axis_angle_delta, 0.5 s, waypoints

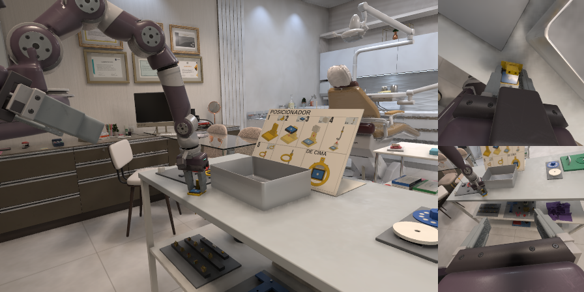R 336 -65 291, 40 77 -50, 87 -48 -4, 94. L 345 480 22, 5 19 -98, 97 -26 0, 40. Base. Camera 597 -381 320, -19 97 -17, 98 18 -4

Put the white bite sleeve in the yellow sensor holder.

right position: 0.0 0.0 0.0; rotation: 0.08 -1.00 0.04 0.1
left position: 0.0 0.0 0.2; rotation: -0.92 0.39 0.10 0.1; gripper: 5.3
base: 0.0 0.0 0.0
